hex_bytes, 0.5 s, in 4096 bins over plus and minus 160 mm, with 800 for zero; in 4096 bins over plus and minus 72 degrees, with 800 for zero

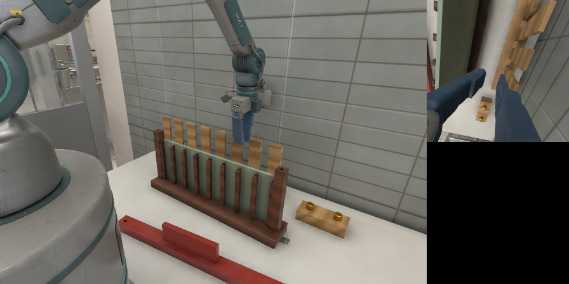R 103 321 759, 0 100 -1, 60 0 80, 25. Base. Camera 534, 0 40 92, 100 0 0

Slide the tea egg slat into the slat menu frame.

9717FD7D1800800800B83800800800
